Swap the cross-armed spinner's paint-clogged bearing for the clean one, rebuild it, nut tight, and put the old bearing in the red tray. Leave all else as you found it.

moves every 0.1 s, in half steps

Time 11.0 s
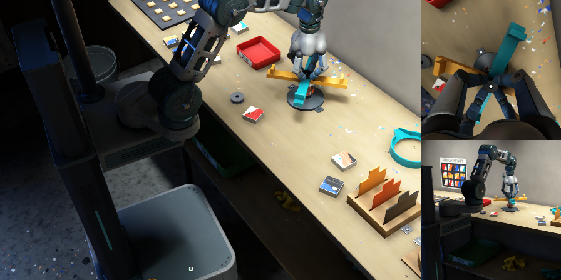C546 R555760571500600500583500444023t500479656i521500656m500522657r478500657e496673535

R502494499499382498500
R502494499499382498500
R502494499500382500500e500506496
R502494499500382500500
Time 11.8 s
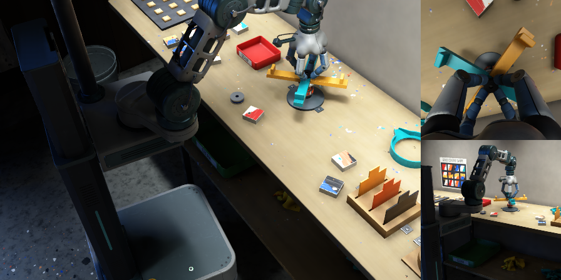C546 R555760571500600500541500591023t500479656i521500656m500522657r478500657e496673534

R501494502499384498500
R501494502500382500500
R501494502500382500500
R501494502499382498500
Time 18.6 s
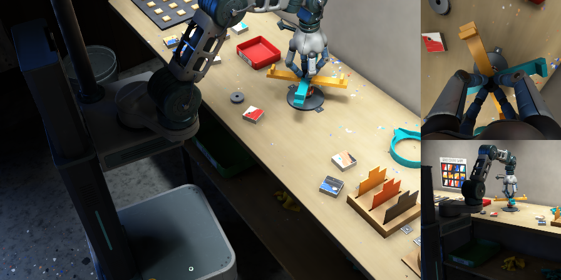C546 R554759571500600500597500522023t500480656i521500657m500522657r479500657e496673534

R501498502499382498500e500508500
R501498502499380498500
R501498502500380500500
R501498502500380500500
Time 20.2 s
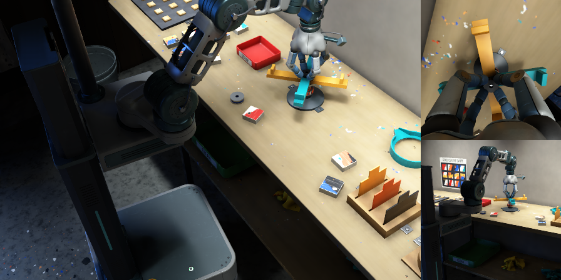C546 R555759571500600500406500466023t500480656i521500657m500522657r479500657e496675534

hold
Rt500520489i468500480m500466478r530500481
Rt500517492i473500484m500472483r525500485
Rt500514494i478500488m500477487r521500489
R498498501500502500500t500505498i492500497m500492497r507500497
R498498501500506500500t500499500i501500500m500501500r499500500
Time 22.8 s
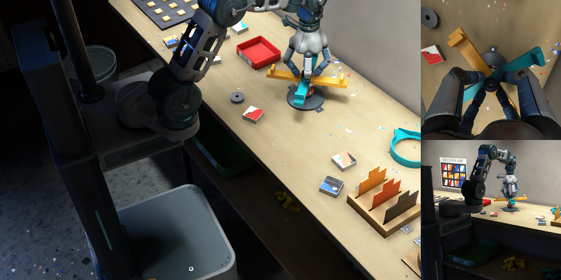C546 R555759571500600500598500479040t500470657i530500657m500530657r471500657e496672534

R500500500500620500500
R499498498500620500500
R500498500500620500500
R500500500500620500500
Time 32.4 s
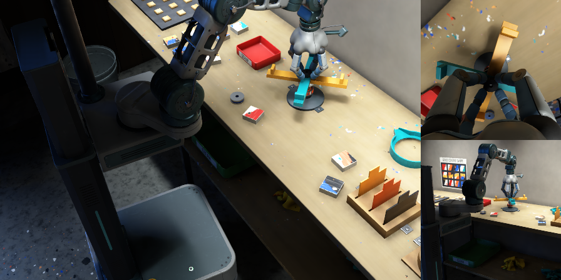C546 R555758571500600500429500430028t500477658i523500658m500524658r476500657e496671535

R500500500500472500500t500510500i490500500m500489500r511500500
R500502500500454500500t500507496i487500493m500487493r512500494
R500504500500432500500t500516489i473500482m500473483r526500483
R500504500500408500500t500523483i463500472m500463473r536500473
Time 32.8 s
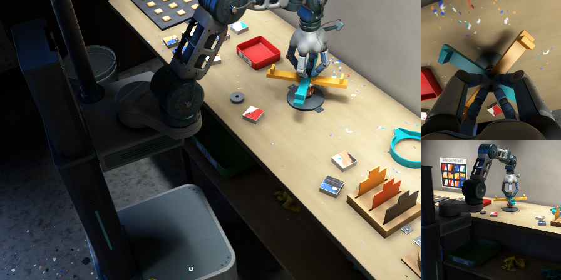C546 R555758571500600500454500411025t500479657i522500658m500523658r478500658e496671535

R500500500500390500500t500523486i465500475m500465476r535500476e497506495
R500498500500382500500t500522487i466500477m500466477r534500477
R500498500500380500500t500521488
R500498500500380500500
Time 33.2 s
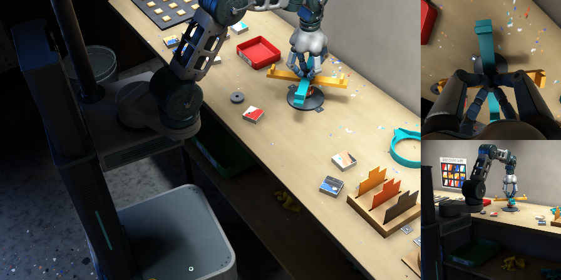C546 R555758571500600500536500407024t500479656i521500657m500522657r478500657e496672535

R500498500500380500500
R500498500500380500500e497506495
R500498500500380500500
R502498499500380500500
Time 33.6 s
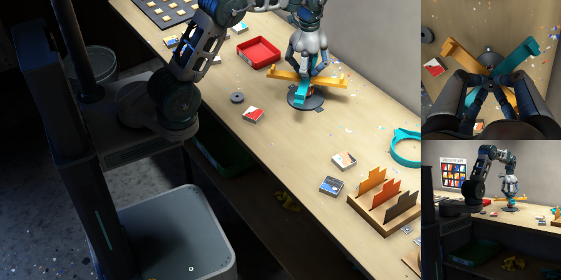C546 R555758571500600500598500479024t500479656i521500657m500522657r478500657e496673534

R502498499500382500500
R502498499500382500500
R502498499500380500500e497508495
R502498499500380500500
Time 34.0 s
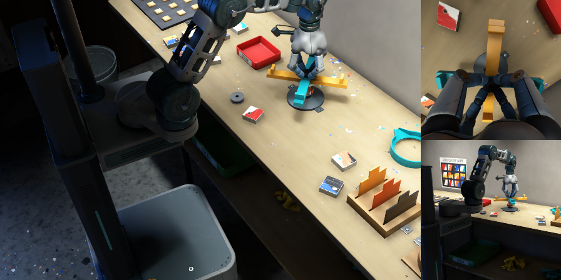C546 R555758571500600500579500562024t500479656i521500657m500522657r478500657e495673534

R502498499500380500500
R503498501499382498500
R501498502499382498500
R501498502500380500500
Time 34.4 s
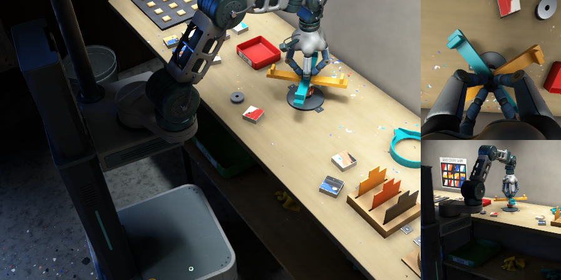C546 R555758570500600500503500600024t500479656i521500657m500522657r478500657e495674534

R501498502500380500500e501510497
R501498502499380498500
R501498502499380498500
R501498502499380498500
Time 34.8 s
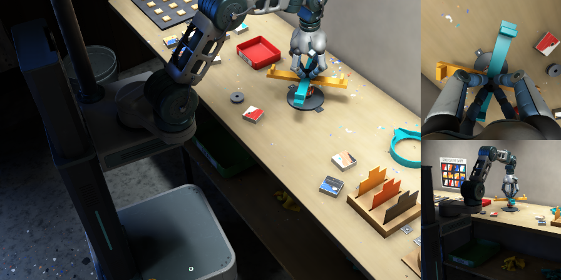C546 R555758570500600500425500566024t500479656i521500657m500522657r478500656e495675533

R501498502500380500500
R501498502500380500500
R501498502499384498500
R500498500501406497500e495506496
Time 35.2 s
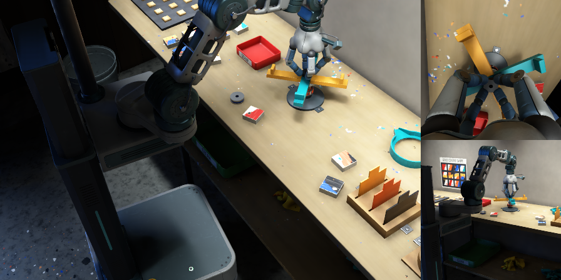C546 R555758571500600500401500487024t500479656i521500657m500522657r478500657e496675534

R500498500502432499500
R500498500500462500500
hold
hold
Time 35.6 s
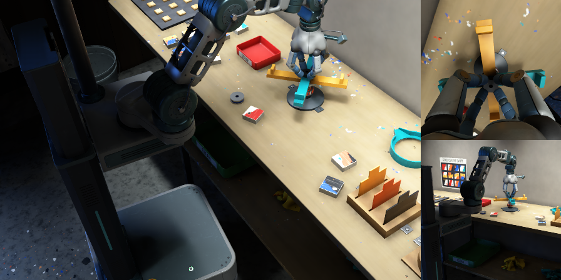C546 R555758571500600500407500464024t500479656i521500657m500522657r478500657e495676533

hold
Rt500511495i481500490m500481490r518500490
R498498501500504500500t500499500i501500500m500501500r499500500
R498498501500514500500t500498500i502500500m500502500r498500500
R500500500500524500500t500496500i504500500m500504500r496500500
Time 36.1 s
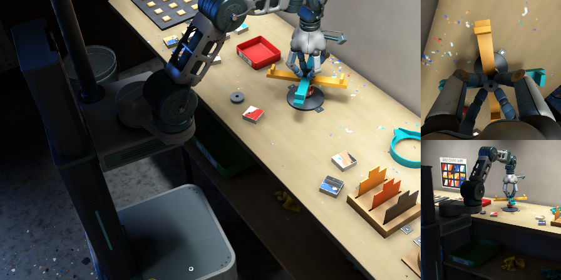C546 R555758571500600500405500468028t500477656i523500657m500524657r476500657e495675533

R500500500500544500500t500497500i503500500m500504500r496500500
R500500500502566499500t500497500r497500500
R500500500502590499500t500498500i504500500m500503500r497500500
R500500500500606500500t500497501
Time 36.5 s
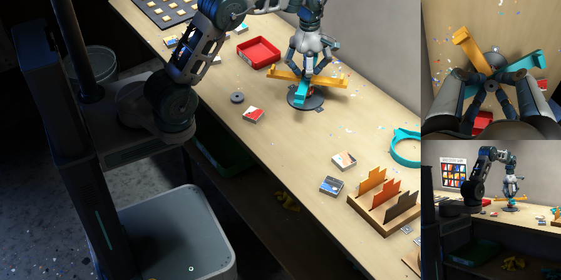C546 R555758571501600501401501514035t500474656i526500657m500528657r473500657e495675533

R500500500501614502500i503500500e503500501
R500500500501616502500t500498501m500501500
R499500498500614500500r499500500
R498500501500614500500t500499500e501504502
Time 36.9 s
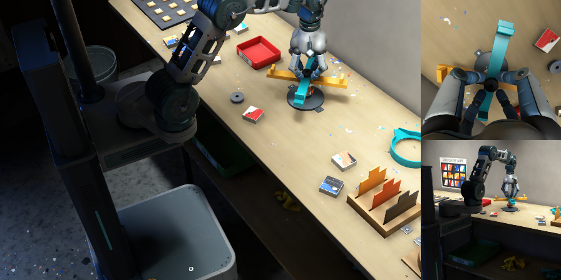C546 R555758570501600500445500583039t500471657i529500657m500529657r471500657e495674534

R500500500501614502500r499500501
R499498498501616502500
R500500500500616500500
R499500503500614500500
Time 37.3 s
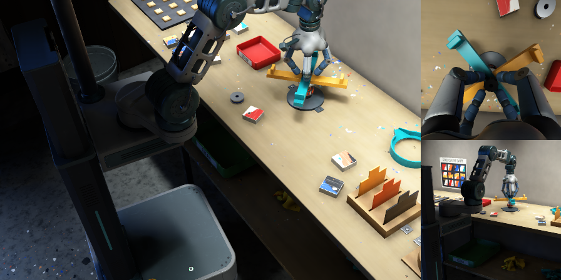C546 R555758571501600500526500597040t500471657i529500657m500529657r470500658e495674534

R500500500501614502500
R502500499501614502500e501502497
R500500500500614500500
R500498500500612500500
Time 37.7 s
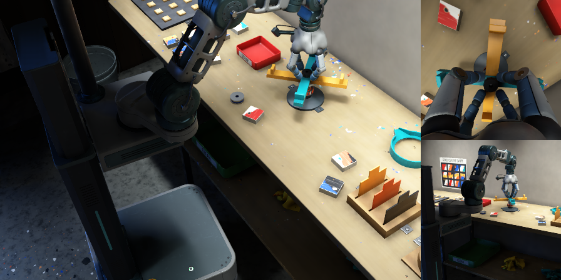C546 R555758571500600500589500545040t500471657i529500657m500529657r470500658e495673534

R500500500500592500500
R500502500500566500500
R499500498502536499500
R500498500
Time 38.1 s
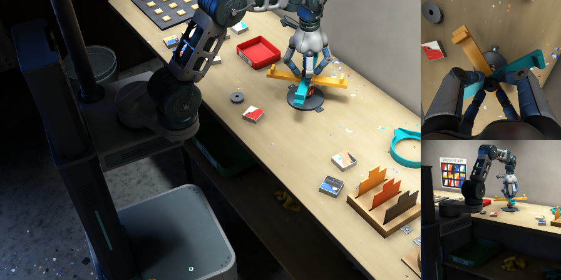C546 R555758571501600500600499495040t500471657i529500657m500529657r470500658e495673534

hold
hold
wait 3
R500502500
hold
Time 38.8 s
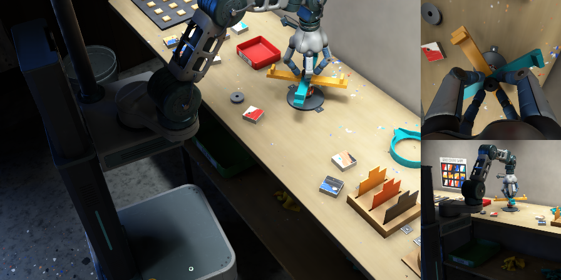C546 R555758571501600501600499495040t500471657i529500657m500529657r470500658e495673534

hold
hold
R500500500500496500500t500511500i488500500m500488500r513500500
R500500500500492500500
R500500500500484500500t500512500i488500500m500488500r513500499
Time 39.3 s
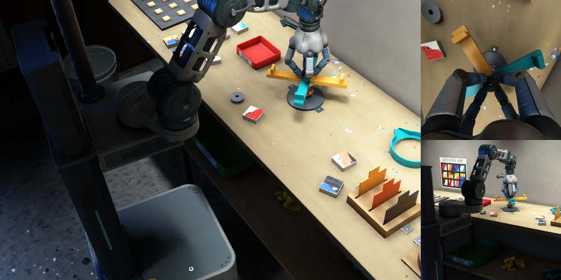C546 R555758571501600501600499498027t500477658i523500658m500523658r477500659e495673534

R500500500500472500500t500503498i494500497m500495497r507500496
R500502500498452501500t500512492i480500488m500480488r521500487
R500502500498432501500t500521485i467500476m500468477r534500476
R500500500500412500500t500523485i465500475m500466476r536500475e497506495
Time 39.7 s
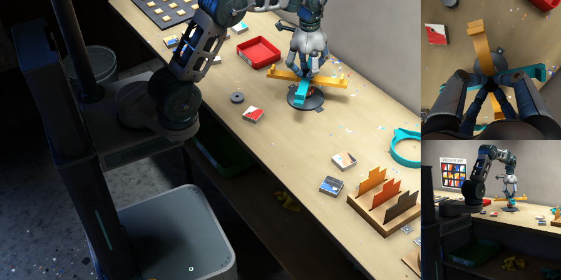C546 R555758571500600500595500531024t500478656i521500657m500521657r479500657e496673534

R500498500500396500500t500522487r535500476
R500496500500388500500i467500477m500467478
R500496500500386500500t500521488
R499496498499386498500
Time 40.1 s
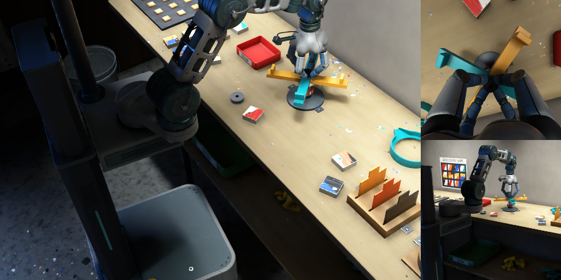C546 R555758571500600501544499590023t500479656i521500657m500521656r479500657e496674534

R500496500499386498500e496506498
R500496500500386500500
R500496500500386500500
R500496500499386498500
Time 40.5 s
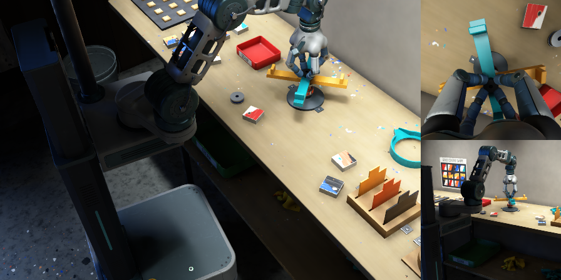C546 R555758571500600501463499593023t500479656i521500657m500521656r479500657e495674533

R500496500499386498500
R500496500499386498500
R500496500499386498500e496506498
R500500500499386498500
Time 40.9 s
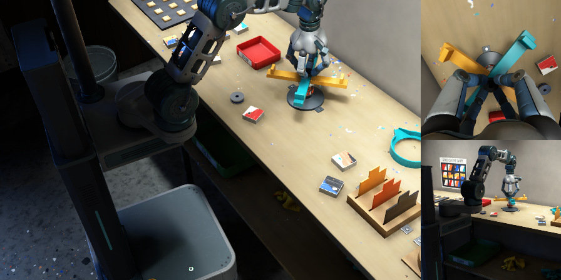C546 R555758571500600501410500544023t500479656i521500656m500521656r479500657e495675533

R499502498498390501500
R500498500498410501500
R500494500500434500500
R500494500502464499500
